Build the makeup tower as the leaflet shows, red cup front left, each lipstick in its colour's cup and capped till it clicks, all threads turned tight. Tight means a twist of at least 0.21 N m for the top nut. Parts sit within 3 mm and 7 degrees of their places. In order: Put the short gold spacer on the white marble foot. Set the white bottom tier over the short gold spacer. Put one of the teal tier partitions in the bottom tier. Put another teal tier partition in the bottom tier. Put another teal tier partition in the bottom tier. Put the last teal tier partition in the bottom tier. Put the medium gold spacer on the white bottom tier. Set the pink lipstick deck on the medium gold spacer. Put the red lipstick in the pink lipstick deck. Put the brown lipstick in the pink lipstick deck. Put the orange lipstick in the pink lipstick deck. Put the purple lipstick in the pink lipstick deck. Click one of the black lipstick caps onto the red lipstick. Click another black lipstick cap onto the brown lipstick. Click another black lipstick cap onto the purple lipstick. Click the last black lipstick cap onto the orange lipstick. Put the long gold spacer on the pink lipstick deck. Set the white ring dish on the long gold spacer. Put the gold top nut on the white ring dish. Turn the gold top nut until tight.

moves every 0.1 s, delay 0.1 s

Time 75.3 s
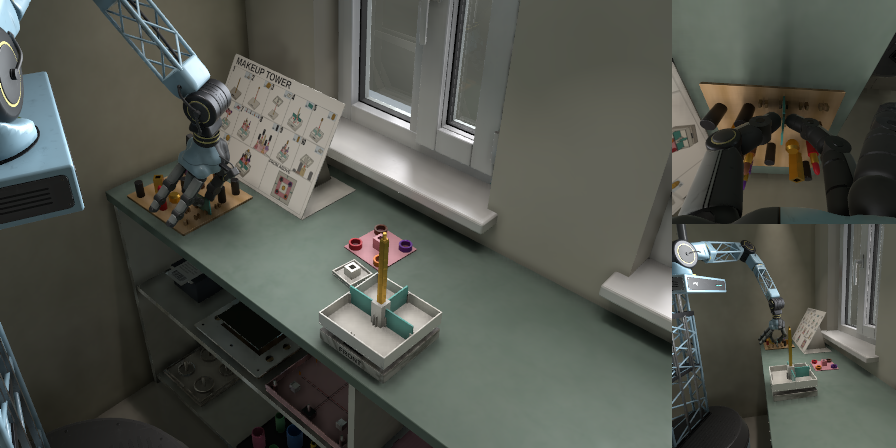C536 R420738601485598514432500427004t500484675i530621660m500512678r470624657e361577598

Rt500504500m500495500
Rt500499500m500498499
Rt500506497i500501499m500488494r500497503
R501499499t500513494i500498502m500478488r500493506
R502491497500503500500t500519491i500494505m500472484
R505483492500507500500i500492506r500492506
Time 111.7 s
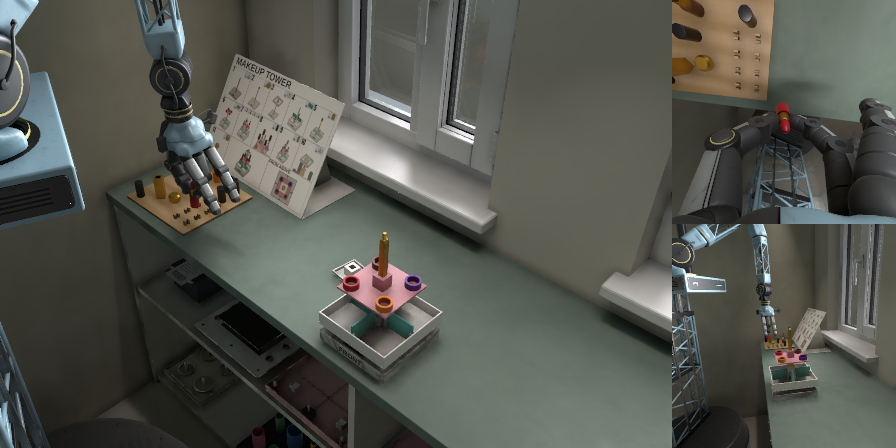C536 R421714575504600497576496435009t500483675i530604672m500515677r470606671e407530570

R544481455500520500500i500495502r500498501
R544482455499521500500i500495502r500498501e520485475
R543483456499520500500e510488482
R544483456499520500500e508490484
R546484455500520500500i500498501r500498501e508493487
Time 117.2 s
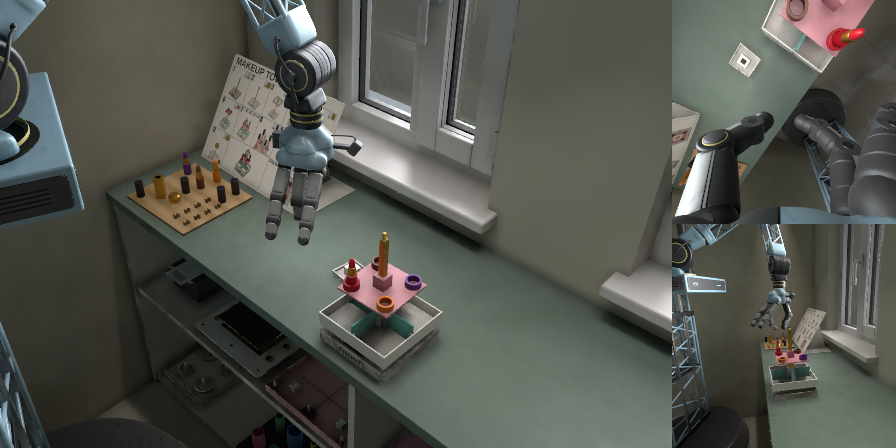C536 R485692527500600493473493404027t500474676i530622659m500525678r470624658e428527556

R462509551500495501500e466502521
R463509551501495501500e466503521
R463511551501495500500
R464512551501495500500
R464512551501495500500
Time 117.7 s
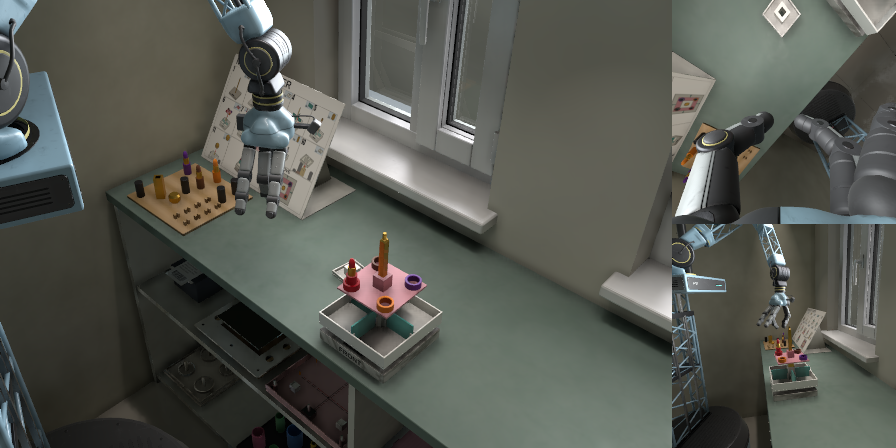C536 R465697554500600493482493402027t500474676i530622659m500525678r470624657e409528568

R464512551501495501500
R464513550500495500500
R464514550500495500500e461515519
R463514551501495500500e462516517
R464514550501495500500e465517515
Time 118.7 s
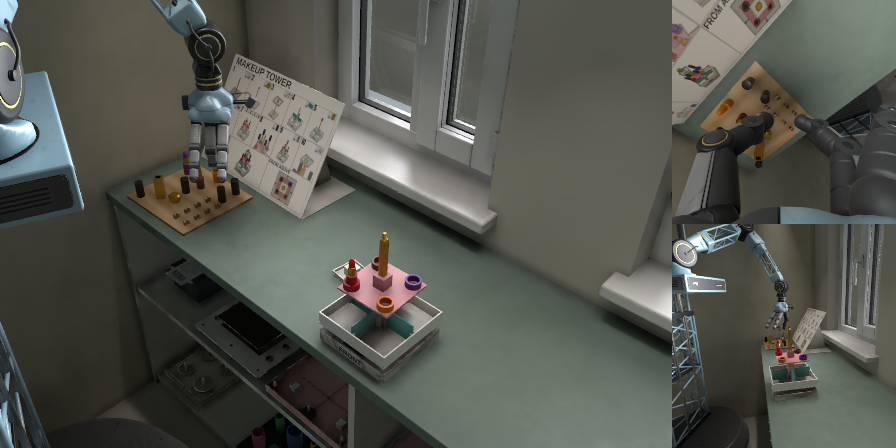C536 R428713608500600494500494400027t500474676i530622659m500525678r470624657e371546587

R467520545502494500500e475526510
R471520541501494500500
R479518530501495500500
R487515518501496501500
R495509507
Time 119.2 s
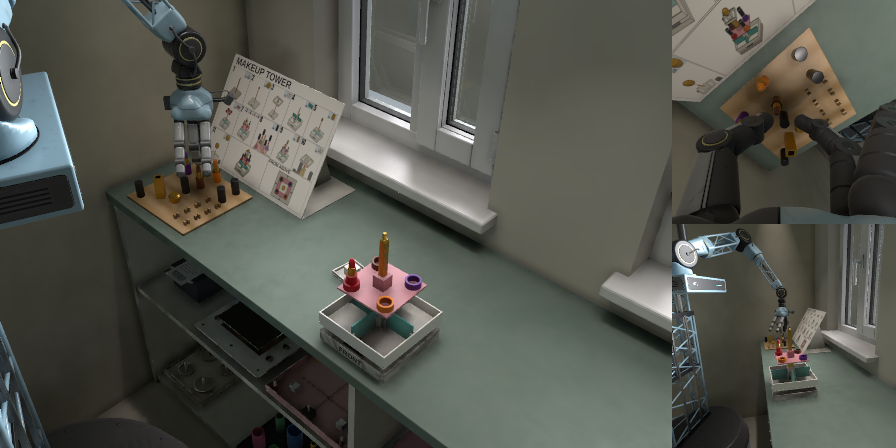C536 R413723628501600494510494401027t500474676i530622659m500525678r470624657e357559592

hold
R500500500501500500500
hold
R500501499
R500507499
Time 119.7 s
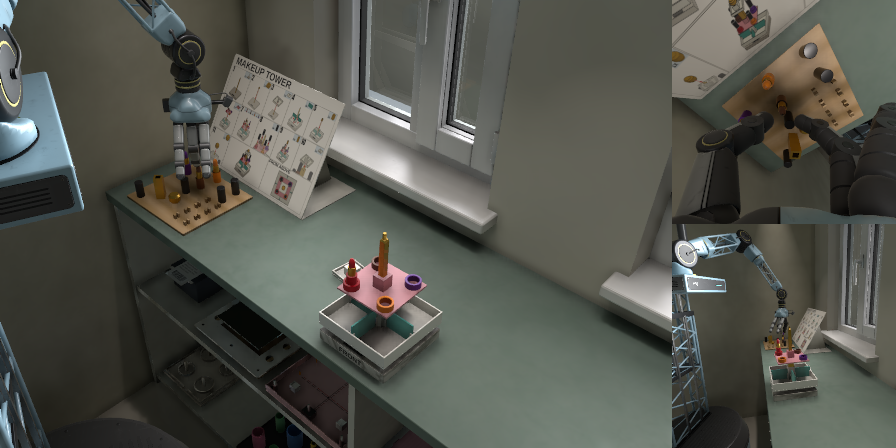C536 R412724629500600495511495401027t500474676i530622659m500525678r470624657e358561593

R499515499
R499522500
R499523500t500502500i500503497m500499500
R500519500t500505500m500496500
R501513499
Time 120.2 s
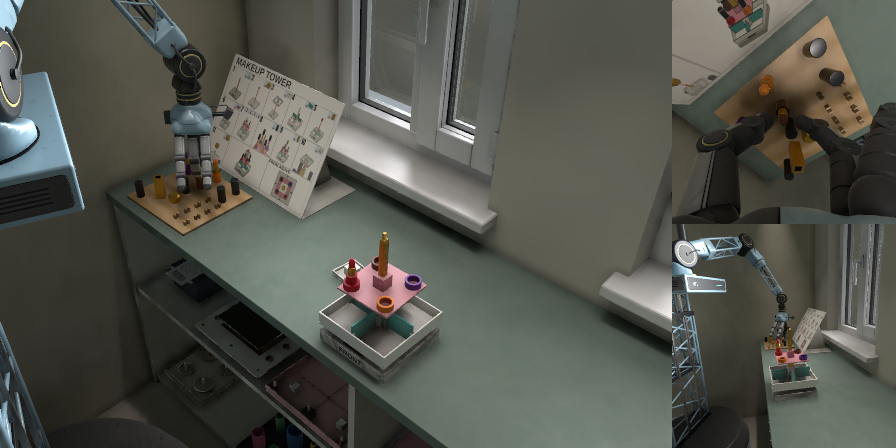C536 R412733629500600495511495401026t500474676i530622660m500524678r470624657e360567595

R501507500t500505500m500496500
Rt500505500m500496500
Rt500505500m500496500
Rt500505500m500496500
Rt500505500m500496500
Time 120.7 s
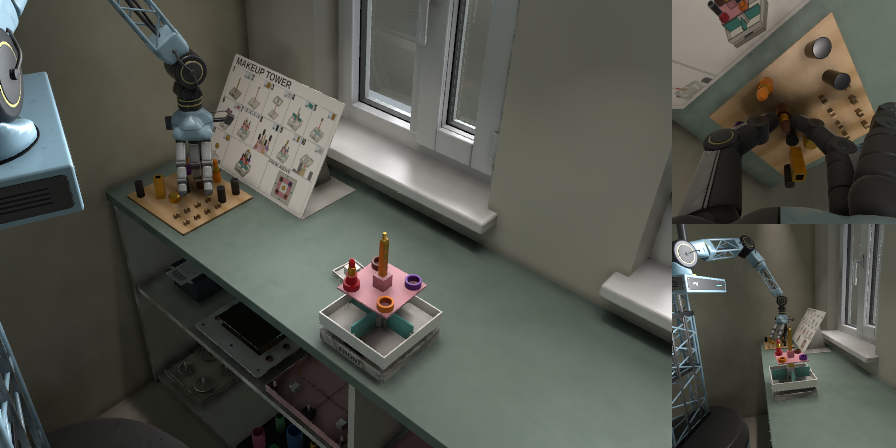C536 R412736629500600495511495401014t500481676i530621660m500518678r470624657e361570596

Rt500501499m500498499
R500498499t500505498i500501499m500491497r500496503
R500490499t500509496i500497502m500485494r500493506
R501479499t500511496i500493505m500483493r500492506
R507467492500505500500i500493506m500483493r500492506e494475492
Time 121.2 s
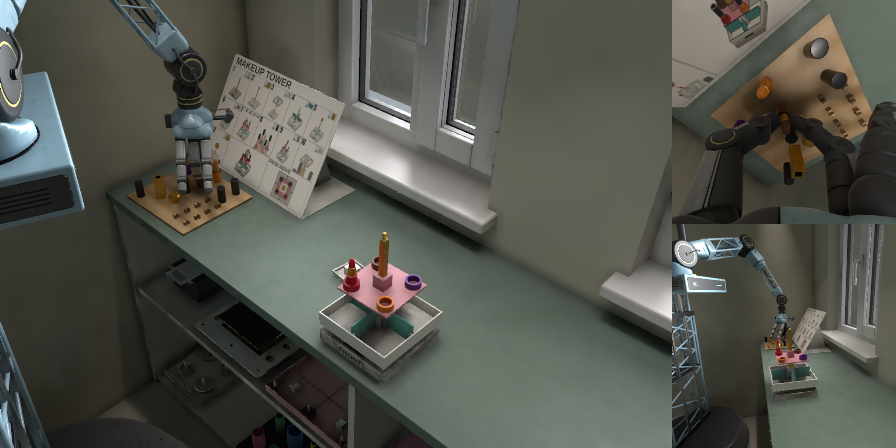C536 R412733629500600495511495401010t500483676i530617663m500516678r470620661e361569595

R515462483500511500500i500495503r500492506
R526464472500518500500t500511496i500498501r500492505
R536470463500523500500i500498502r500492505
R540476458499526500500i500493504r500492505
R541480456499526500500i500494504r500492505e523483493
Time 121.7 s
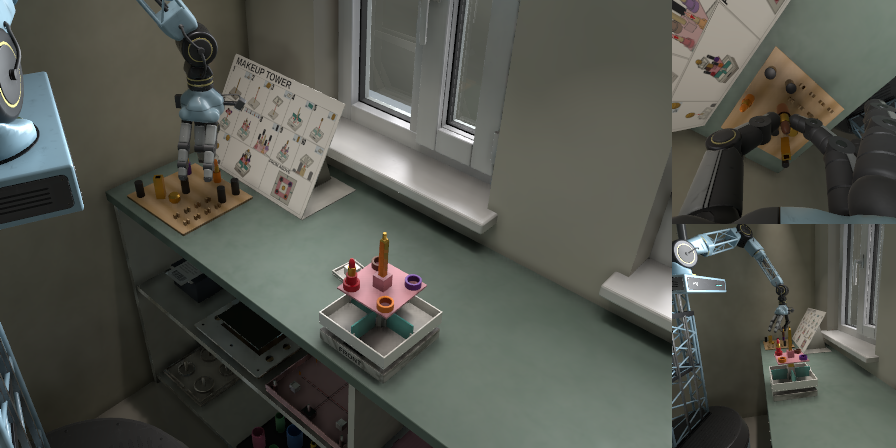C536 R424716616499600496482496402009t500484676i530610669m500516677r470608669e364554590

R541482456499526500500i500499501r500492505e525486494
R542483455500526500500r500491504e527488494
R542484455500525500500
R542486454499524500500r500495502
R541486455499523500500
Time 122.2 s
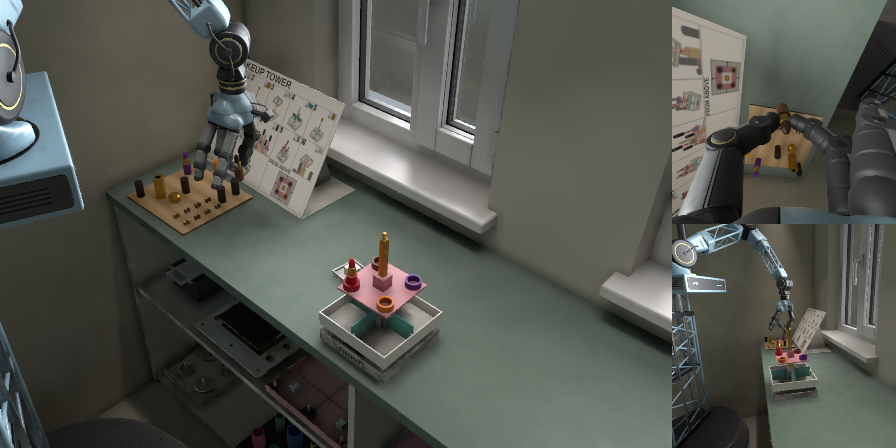C536 R446707593497600497439496421009t500484676i530606672m500516677r470596675e378545586

R542487455499523500500e531496493
R542488455500522500500e532499493
R542489454500521500500
R542489454499520500500
R542490455499519500500
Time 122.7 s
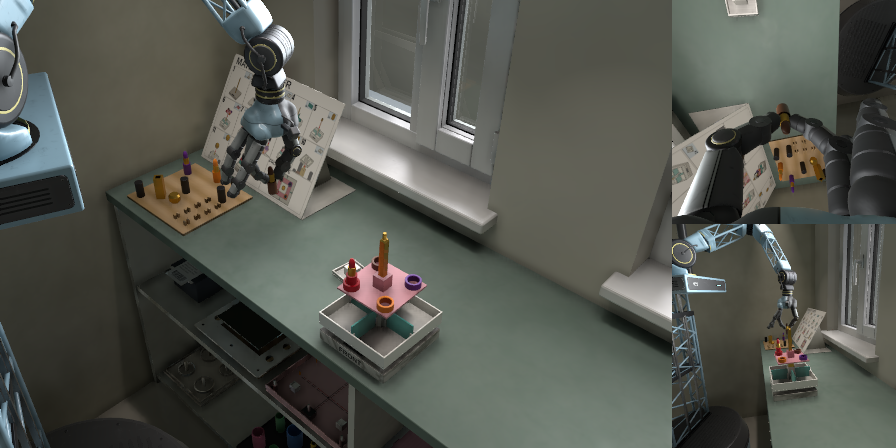C536 R467701569496600498413496451009t500484676i530606672m500516677r470595676e396542582

R543491455500518500500e536504491
R543491455500517500500
R542491454499514500500
R542492454499512500500
R542494454500510499500e539508485
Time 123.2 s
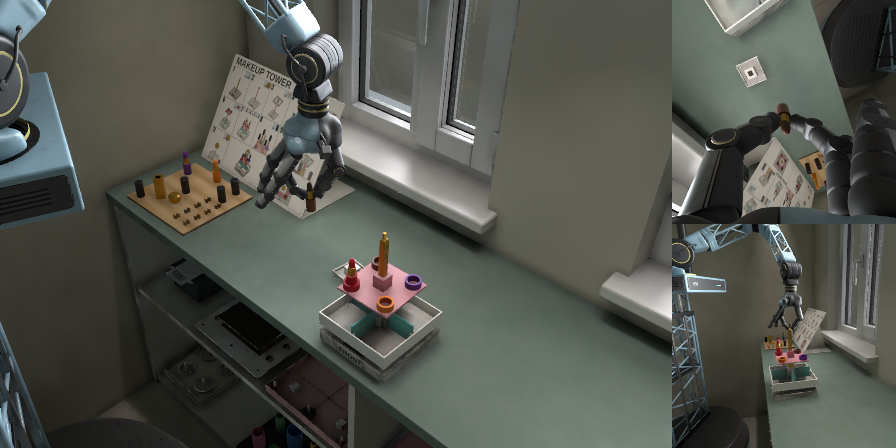C536 R489696545495600499402495479009t500484676i530606672m500516677r470595676e415544576

R543494454500508499500e539509483
R542495454e540510481
R542496455500502500500e540510479
R540498457e539511478
R536501461e535512479
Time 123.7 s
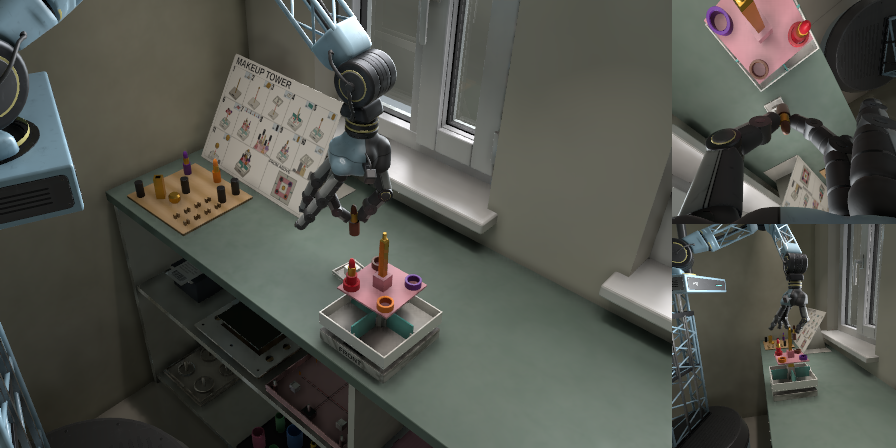C536 R511693521495600500401495489009t500484676i530606672m500516677r470595676e437548566

R526505471e527512484
R517507481e518510489
R508505491
hold
hold
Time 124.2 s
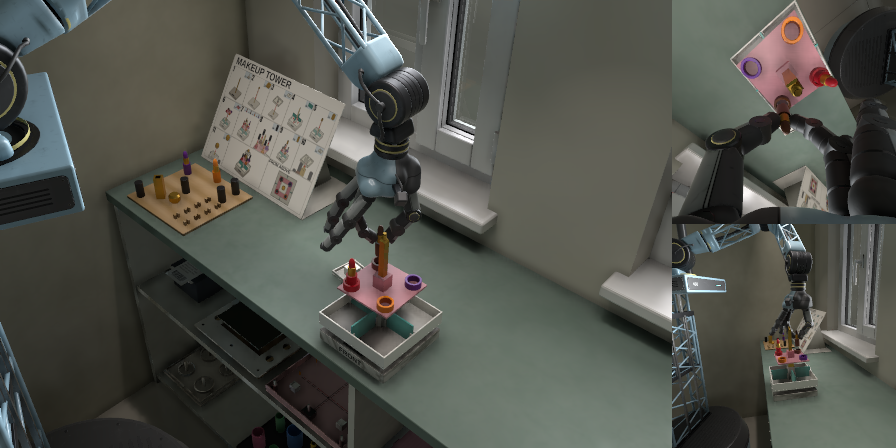C536 R522696509495600500401495489009t500484676i530606672m500516677r470595676e449554558

hold
R501505500
R501510500500500501500
R500513500
R500512501501500501500
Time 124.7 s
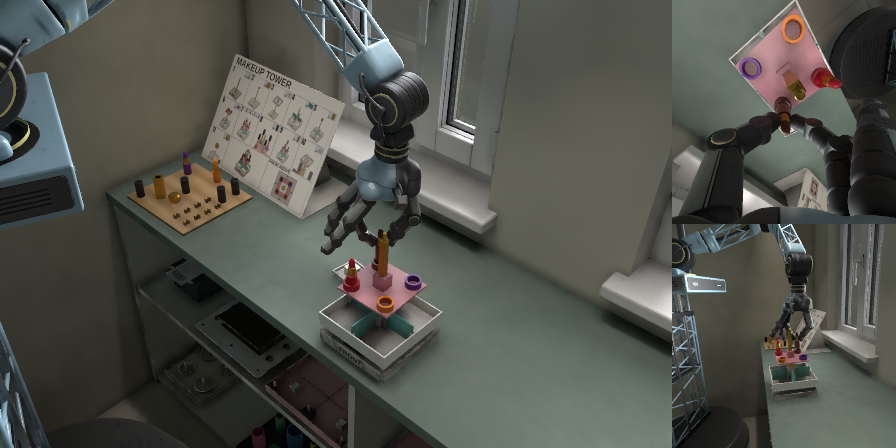C536 R522698509494600500401494489009t500484676i530606672m500516677r470595676e450555558

R500511500
R500511500500500500500
R500507500
hold
hold
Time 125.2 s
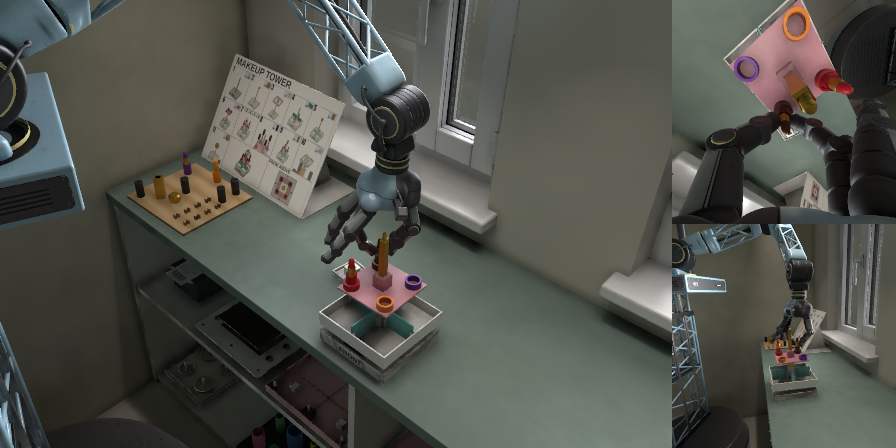C536 R522703509494600500401494489009t500484676i530606672m500516677r470595676e453559557

hold
Rt500508497i500501499m500488496
R500499500t500503499i500501500m500496499
Rt500499500m500501500
R500500500
Rt500499500i500501499
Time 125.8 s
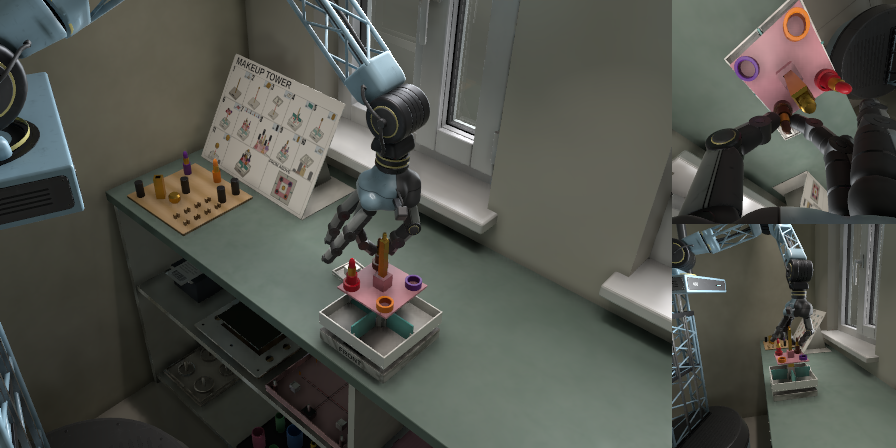C536 R522703509494600500401494489011t500483676i530605672m500518678r470595676e452559557

Rt500499500m500500499
Rt500497500m500502500
Rt500491500i500505497m500507500r500510495
Ri500512492r500516491
Rt500494500i500514490m500504500r500517491
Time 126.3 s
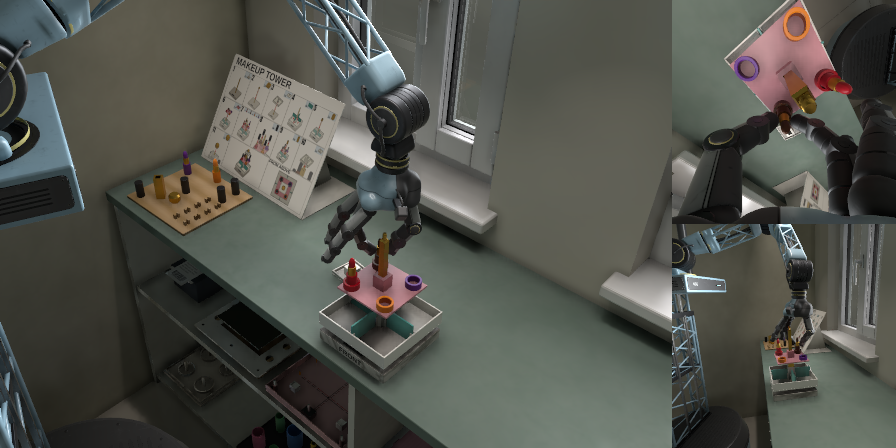C536 R522703509494600500401494489017t500479676i530607671m500520678r470596675e453559557

R500499500t500498500r500516490
R500490500i500507494r500513491
R499479501500499500500t500499500i500505495r500511491
R493472508500497500500e484482506
R486473517500493500500i500505496r500505496e476480511
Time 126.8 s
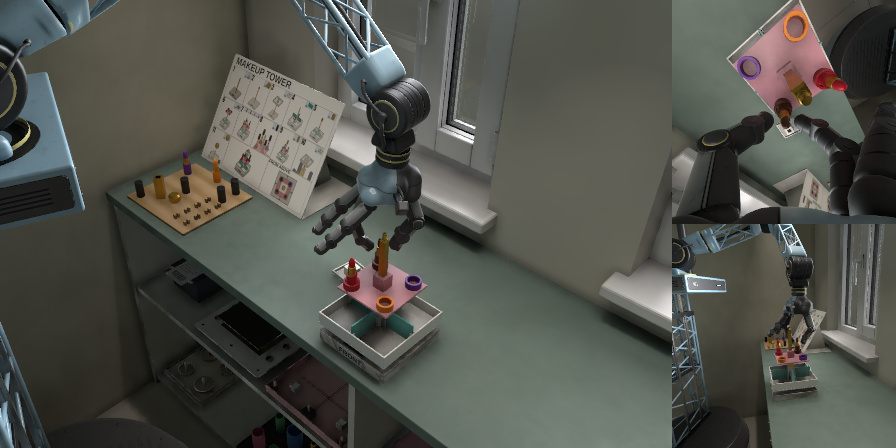C536 R522699510494600500401494489027t500474676i530620661m500524678r470620661e451556557

R476481531500488500500
R467492541500484500500
R462500547499482500500i500504496
R461505549499481500500e460490522
R461508549500482500500i500503497e462494521
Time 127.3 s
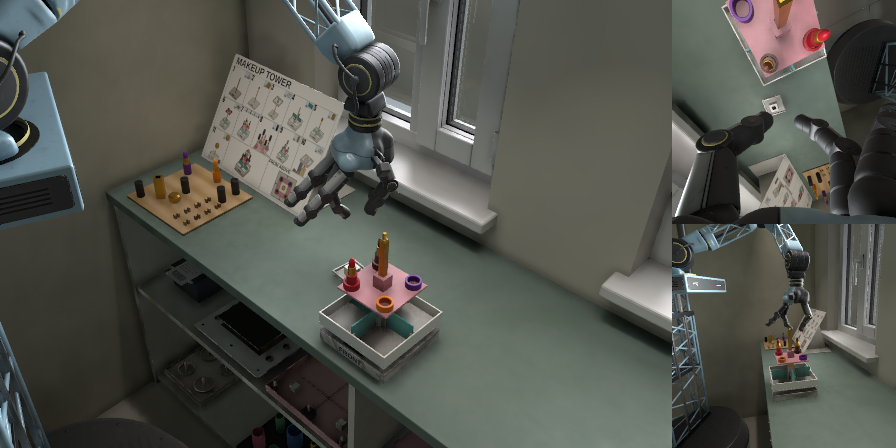C536 R508691526495600499406495467028t500473676i530622659m500524678r470625657e435545565

R461509548500483501500i500504496e464495518
R462509548500483500500e465496516
R461511548500483500500e465497515
R462512548500484500500e466499515
R462513548500485500500e467502514
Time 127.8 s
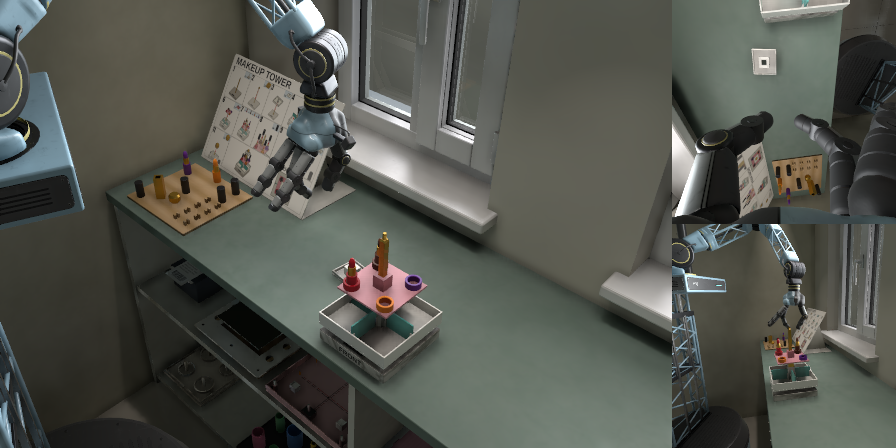C536 R488696552496600497421495439028t500473676i530622660m500524678r470625657e415542575

R462513548501486500500e467503514
R461513548501486500500
R462514547500487500500
R462515547500488500500
R462515547501488500500e468511512
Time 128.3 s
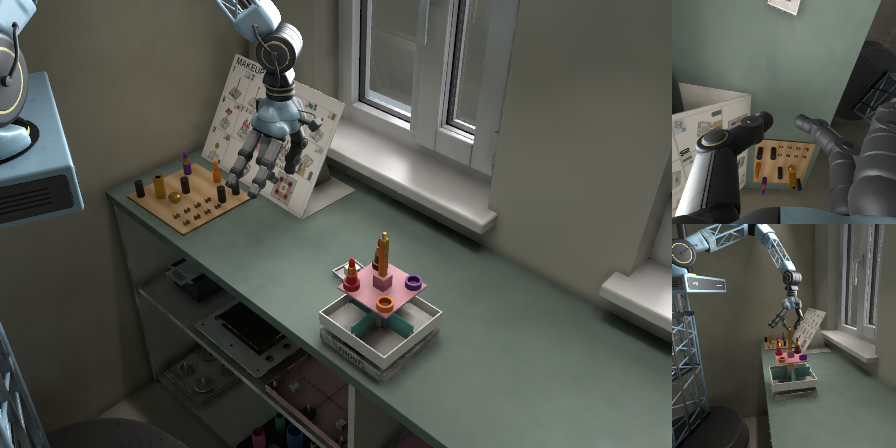C536 R469703577497600496440495420028t500473676i530622660m500524678r470625657e398544582

R462514547501489500500
R462515547500491500500
R462515548500492500500
R462516547501493500500
R462516546501495500500e470520510
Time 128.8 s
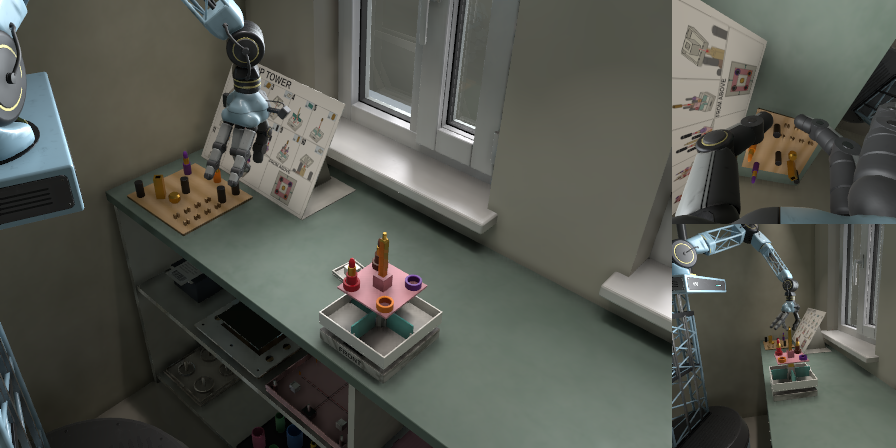C536 R449711603498600495456495410028t500473676i530622660m500524678r470625657e380552589

R463517546e469523510
R463517546e470524509
R465516544e474523507
R469514539e478522506
R476512530e484517504
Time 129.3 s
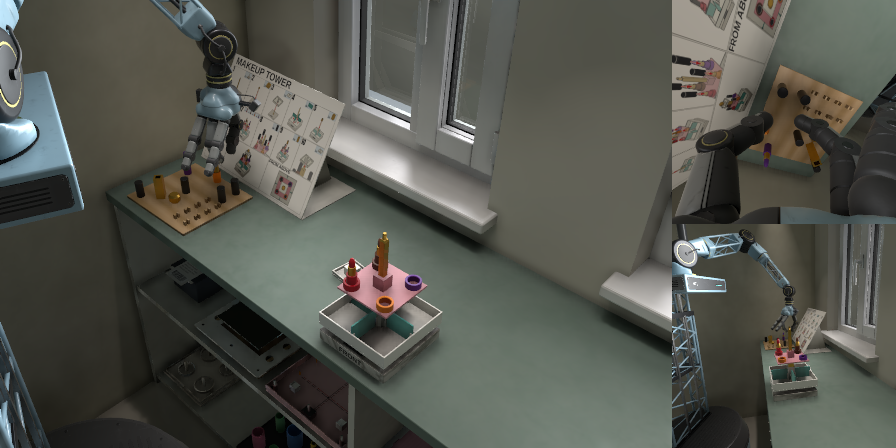C536 R430720627498600495460495409028t500473676i530622660m500524678r470625657e364564594

R483509521e490513503
R492505510e496506501
R498501503e500500500
Re502499500
hold
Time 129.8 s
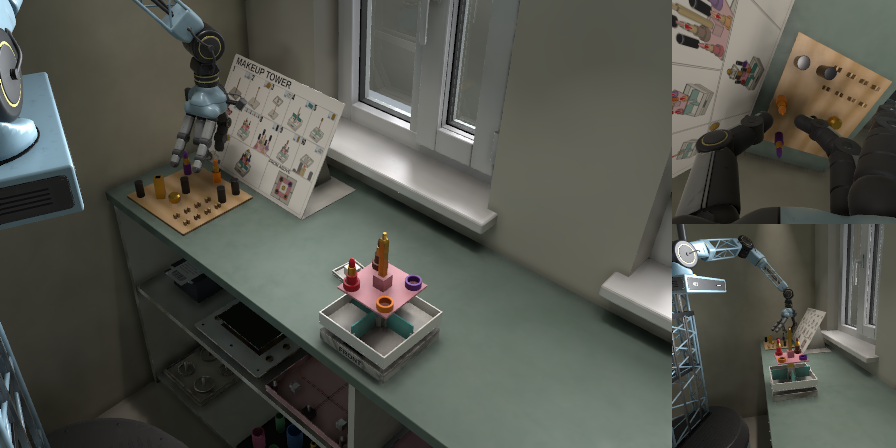C536 R422724637498600495460495409028t500473676i530622660m500524678r470625657e359570595

R500502499
R500508500
R501515500
R501521500
R500522500t500502500i500503497m500499500
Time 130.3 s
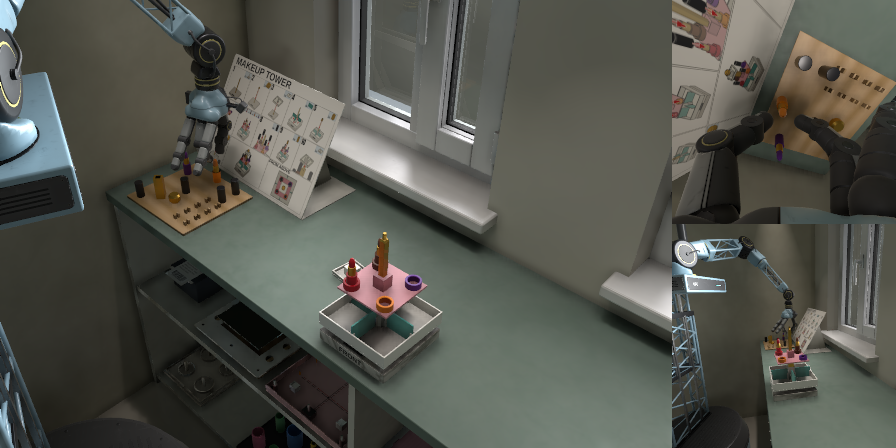C536 R422727637498600496460495409028t500473676i530622660m500524678r470625657e360572596

R500519499t500506500m500496500
R500513500
R500507500t500505500m500496500
R500503500t500505500m500496500
Rt500505500m500496500
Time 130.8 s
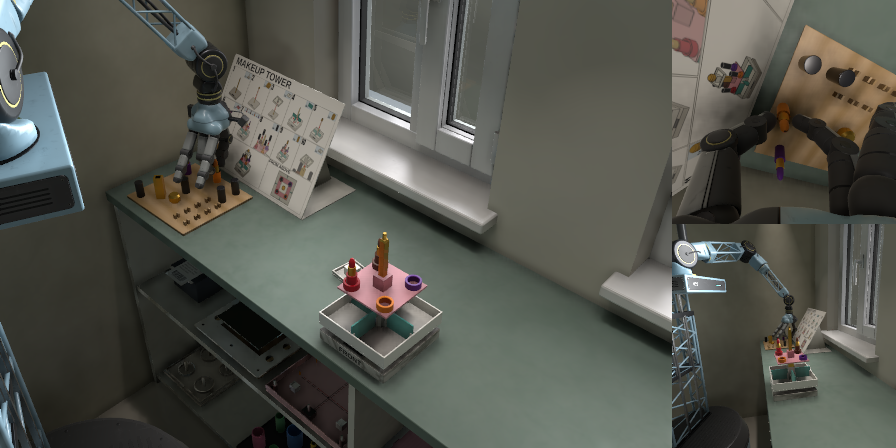C536 R422736637498600496460495409019t500478676i530621661m500521678r470625657e362578598

Rt500505500m500496500
Rt500505500m500496500
Rt500502499m500498499
R500498499t500505497i500502498m500491496r500498502
R500489499t500509495i500498502m500484493r500494506
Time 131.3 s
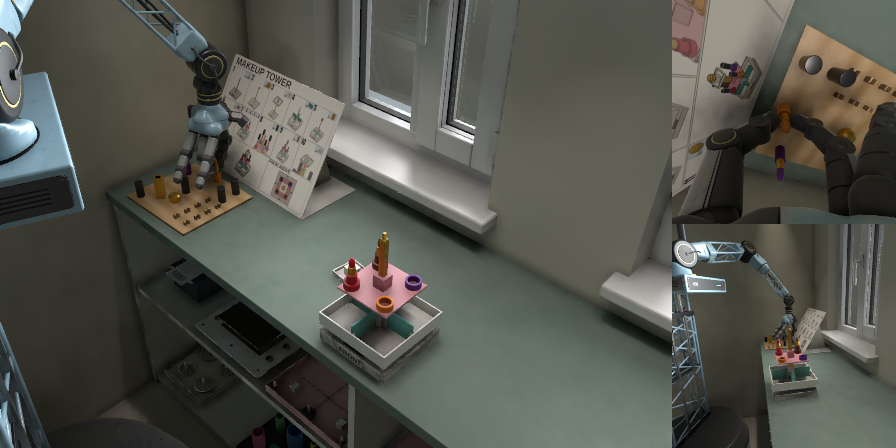C536 R422736637498600496460496409012t500483676i530621661m500518678r470625657e362578598

R501477498t500511495i500494505m500483493r500491508e494483496
R503465488500501500500i500492506r500491507e494471493
R506459475500502500500i500492506r500492506e496460489
R511459460500503500500i500494504r500492506e503456487
R515464451499504501500i500495504r500492505e508457486
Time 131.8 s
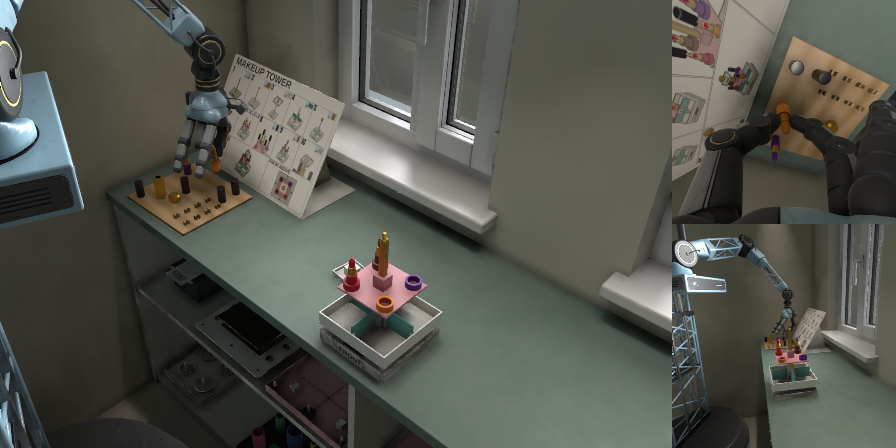C536 R423723632498600496458496409009t500484675i530613667m500516677r470614665e360566595

R517468446499504501500i500496503r500492505e514460485
R520471444499503500500i500495503r500495503e517462484
R521473443499503500500i500498501r500494503e519465484
R523474444499503500500e521468484
R524476445499503501500i500498501r500495502e523471484
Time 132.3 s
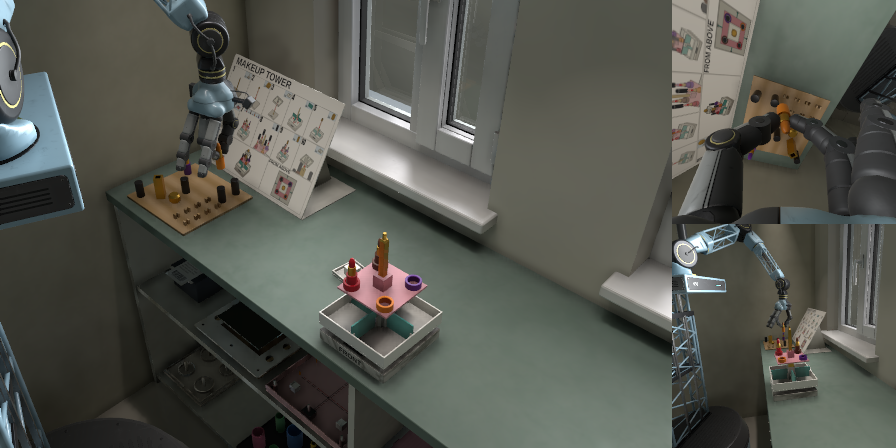C536 R432706604498600497453496412009t500484675i530605672m500516677r470605672e368544586

R526477445499503500500i500497502r500495502
R527478444499503500500i500496502r500495502
R528478445499503500500r500495502
R530479445499503500500e528481483
R531480446499503500500i500498501e527484483
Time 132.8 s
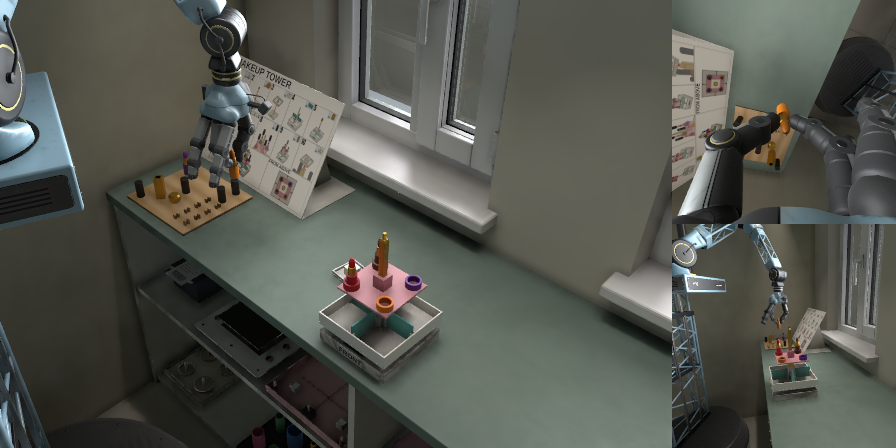C536 R445694576498600497448497414009t500484675i530602673m500516677r470596675e382529576

R532481447499503501500i500497501e529486483
R533481447499503501500
R534482447499503500500i500497501
R535483448499503500500i500496502
R536484449499503500500e532495484
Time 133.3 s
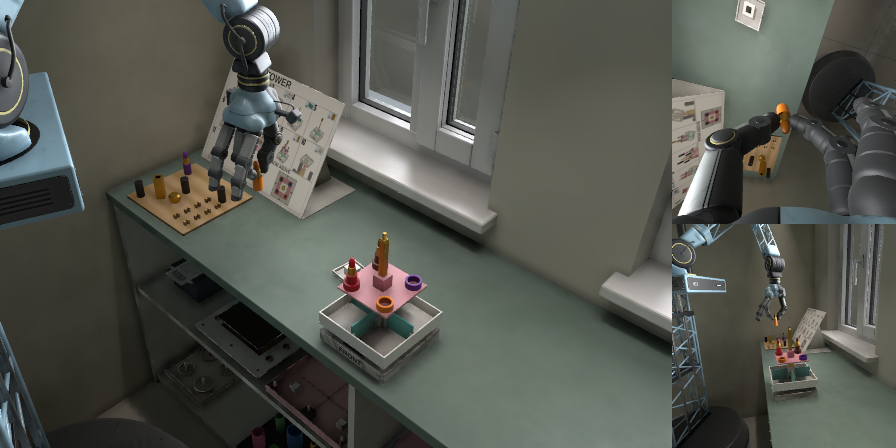C536 R462684547497600497444496417009t500484675i530598675m500516677r470595676e399520565

R538485450499503500500e532497484
R539486450500503500500e533499483
R540487450500503500500
R542489451499503499500
R543490453499503499500
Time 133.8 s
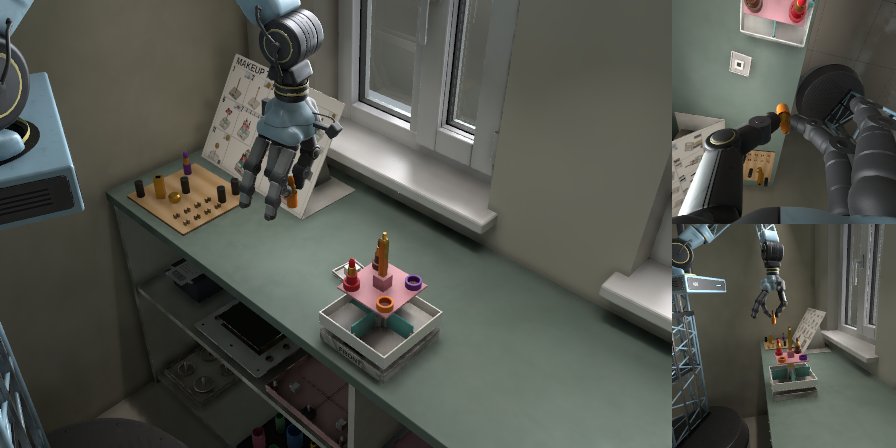C536 R482676520497600497440496420009t500484675i530595676m500516677r470595676e417519555

R544492453500503500500
R545495453500503500500e540514483
R546499454500503500500e541518484
R547503457499504499500
R547512460499504499500
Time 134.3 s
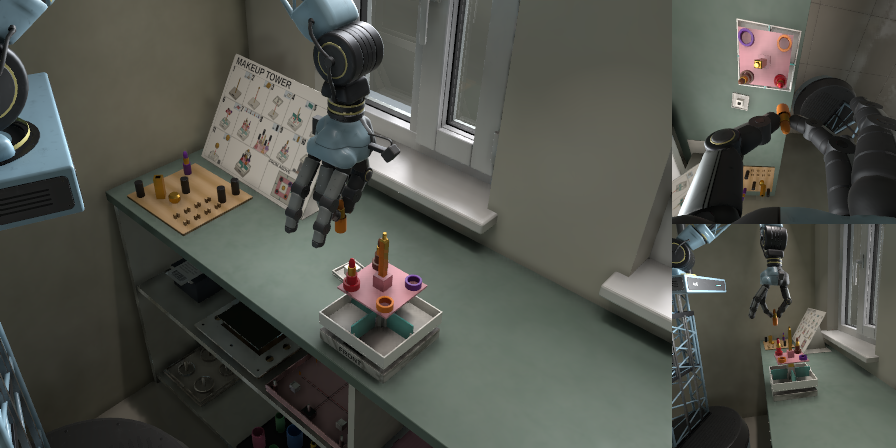C536 R505673496496600497436495424009t500484675i530595677m500516677r470595676e438525545

R543524465500504499500
R528538477
R512547490500502499500e530533494
R502542498e520527499
R500530501e512518500
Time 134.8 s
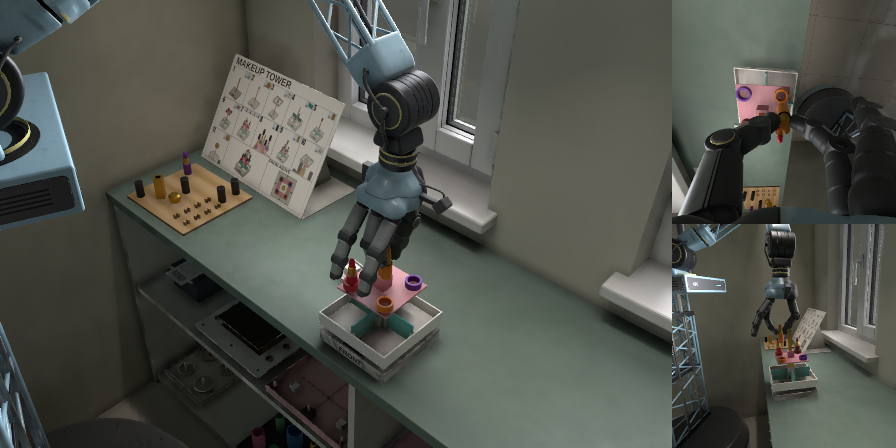C536 R522687480496600497431495427009t500484675i530595677m500516677r470595676e459541537

R499516501
hold
hold
hold
hold
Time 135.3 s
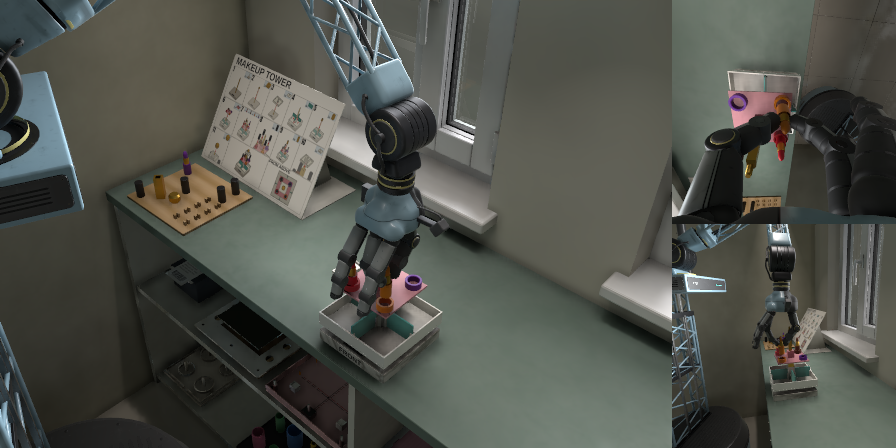C536 R522696480497600497431495428009t500484675i530595677m500516677r470595676e462546537

hold
R500500501
hold
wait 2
R500505501499500501500
R501511501498500501500
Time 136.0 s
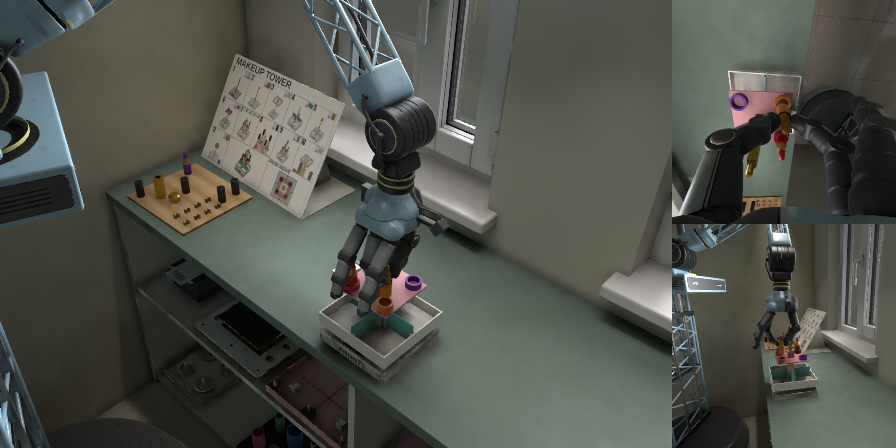C536 R522696481497600497431495428009t500484675i530595677m500516677r470595676e462546537

R501514501
R500513500499500500500
R500511499
R500511500
R500507500
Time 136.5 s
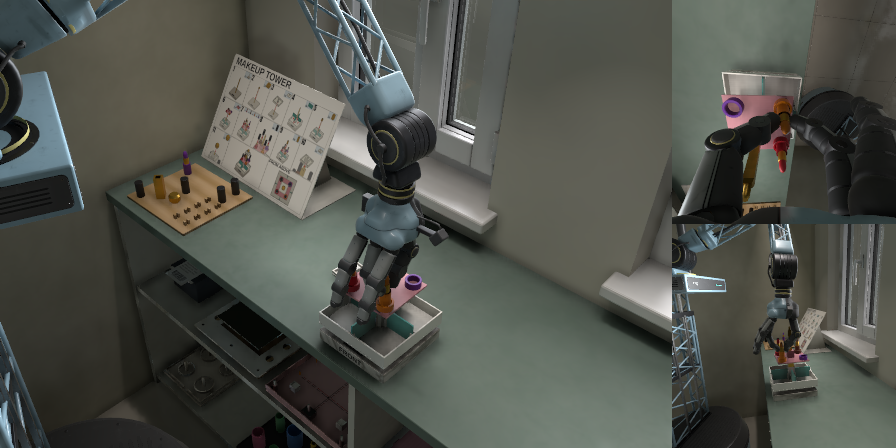C536 R522702481496600494431493428009t500484675i530595677m500516677r470595676e464551539

hold
hold
hold
Rt500507497m500488495
R500499500t500502499m500496498
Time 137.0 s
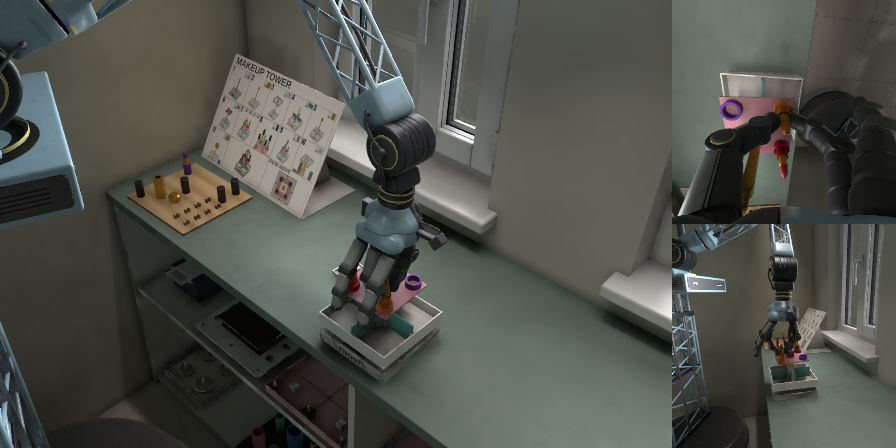C536 R522704481496600494431493428009t500484675i530595677m500516677r470595676e465552538

Rt500499500m500501500
R500501500
R500501500t500499500
Rt500499500m500501500
Rt500497500m500503500
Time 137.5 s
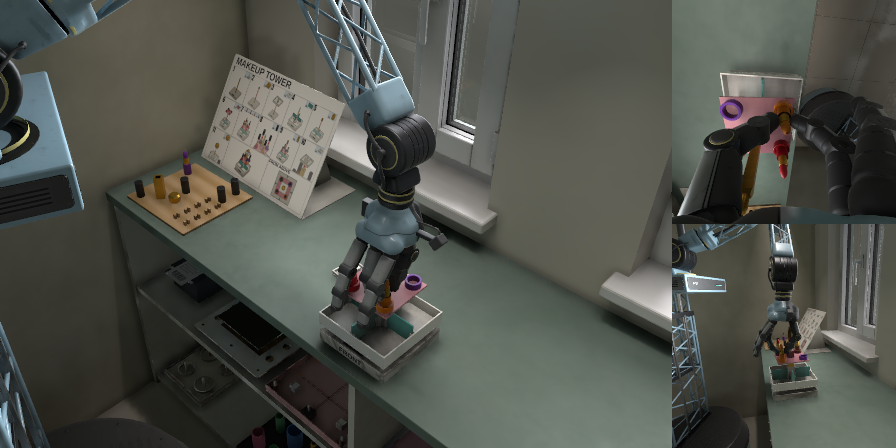C536 R522704481496600494431493428013t500482675i530595677m500518677r470595676e465552538

R500500500t500491500i500510495m500507500r500510495
Ri500517491r500517491
Ri500521487r500517491
R500498500i500519487m500501501r500516489
R500490500i500514489r500514489
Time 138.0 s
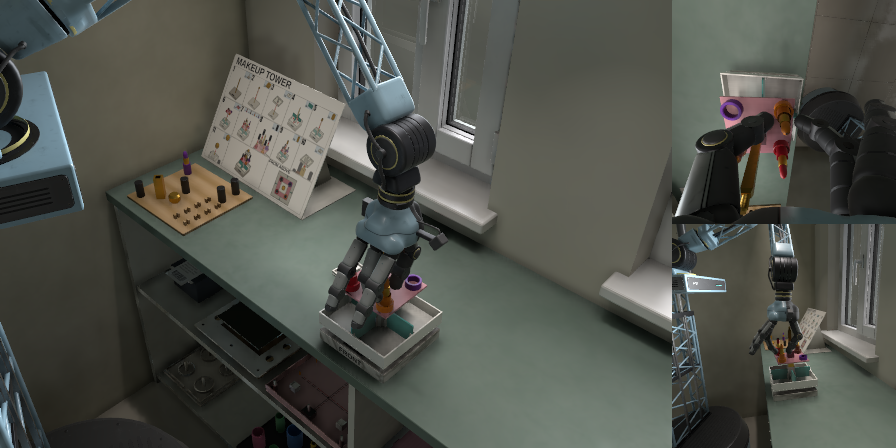C536 R522704481496600494431493428028t500474675i530612667m500525677r470611668e465552538

R500480500t500500501i500510492r500512490
R500466500t500502500i500504496m500497499r500507495e485481505
R500456500t500500501i500503497m500500499r500504497
R497446504500498501500m500501500
R493443508501496501500i500501499m500501500
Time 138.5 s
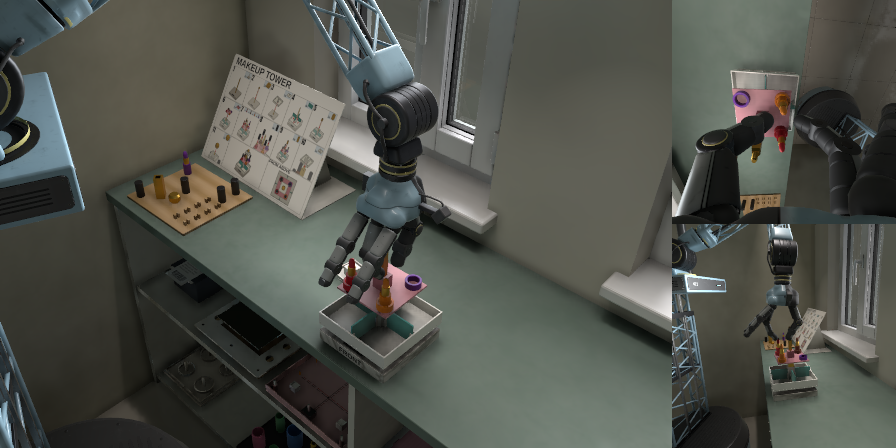C536 R522688481496600494431493428026t500474676i530624657m500523677r470624657e459544540

R485448521501494502500
R475459534501493502500e460468514
R467474545501492503500e458474519
R463485550502492503500e459479518
R462494550502492503500e461484517
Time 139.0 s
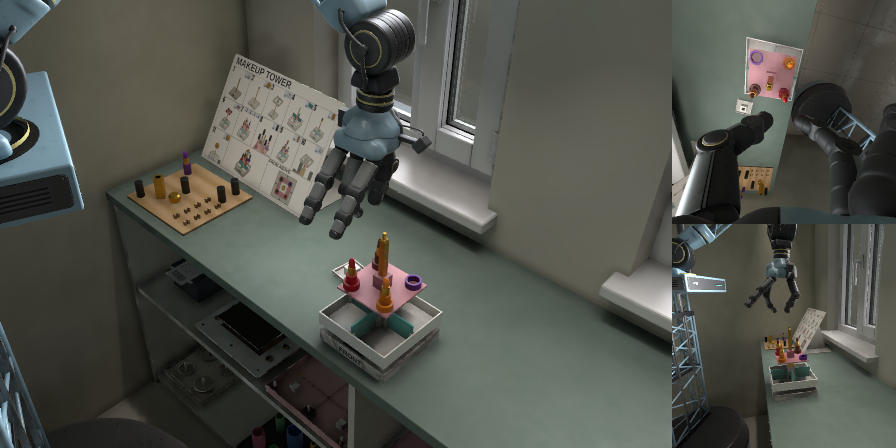C536 R511666497494600496440494420028t500473676i530625657m500524678r470624657e440525544

R462500551502492503500
R462504552501492503500
R462507551501493502500
R462509550501493502500
R463511550502493502500e471499516
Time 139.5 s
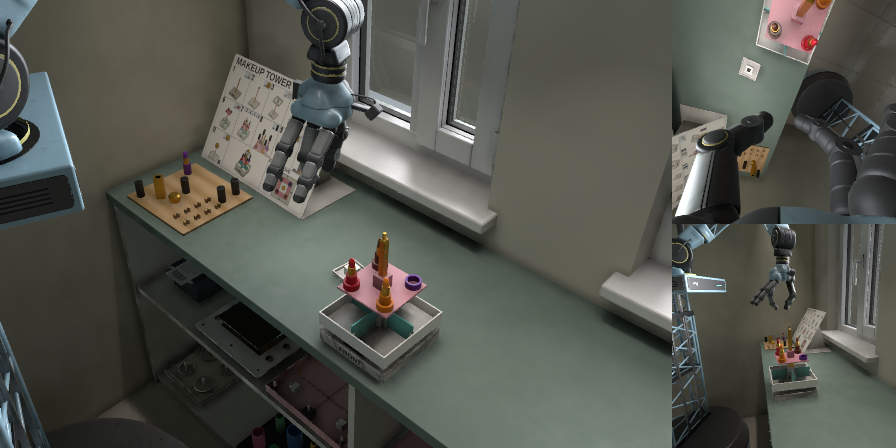C536 R491668524492600497452494412028t500473676i530625657m500524678r470624657e420519553

R463513551502494503500
R463514550501494503500
R463514550501494502500
R463515549502494502500
R463517549502493502500e476508516
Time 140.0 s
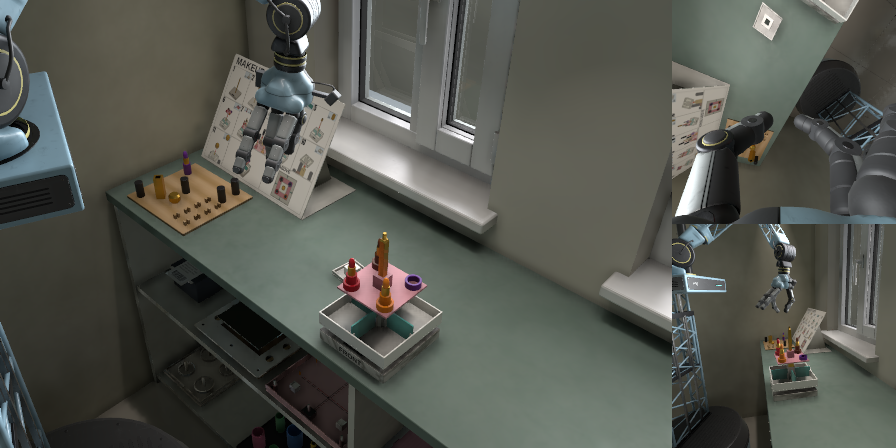C536 R472675551488599498463494407028t500473676i530625657m500524678r470624657e405519562

R464518549501493502500
R464519549501494502500
R464519549501494502500
R464520547502494502500
R464520548502494502500e480516516
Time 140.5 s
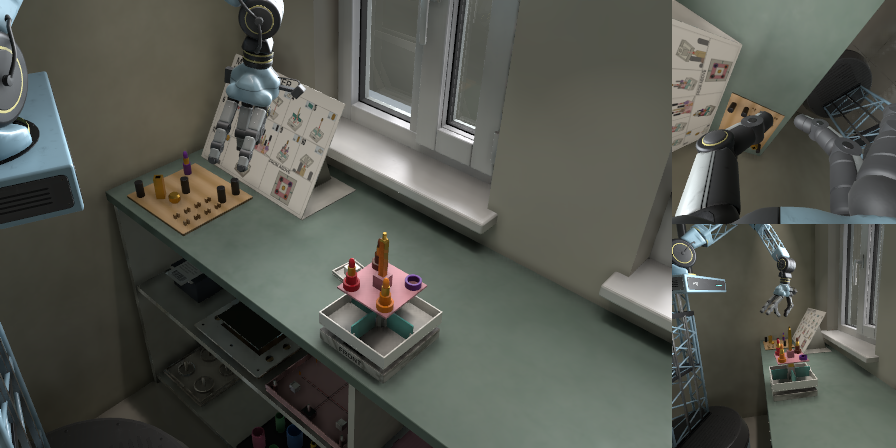C536 R453684577485599498474494404028t500473676i530625657m500524678r470624657e393525571

R464521548501494502500
R464522548501494502500
R465522548501494502500
R465522547502494502500e482522516
R465523547502494502500
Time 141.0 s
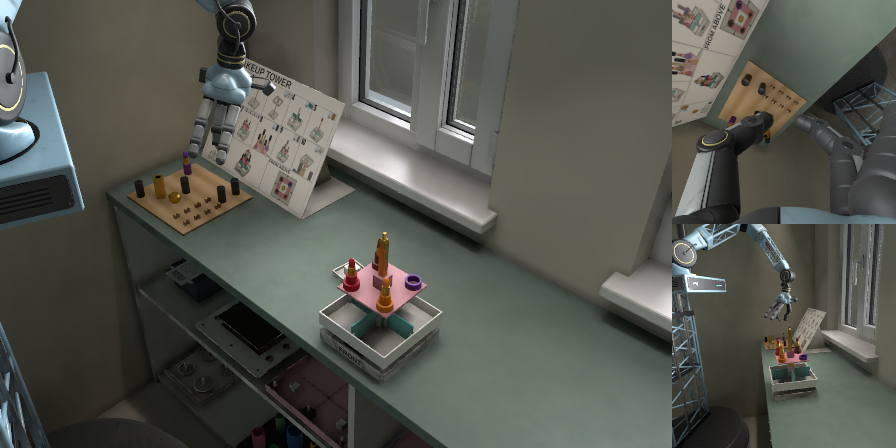C536 R434696602482598497485494401028t500473676i530625657m500524678r470624657e382534580

R464524548501494502500
R466525547501493502500
R466526547502493503500e486530515
R467526546502493503500
R466527545501493502500
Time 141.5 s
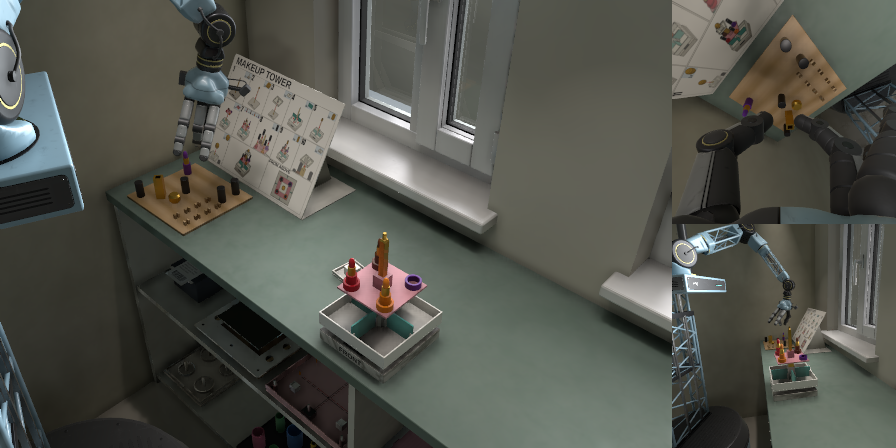C536 R416709627478597495498494400028t500473676i530625657m500524678r470624657e373549589

R469527542501493502500
R473527537501493503500
R481523527501494502500
R489517517501495502500
R495509507
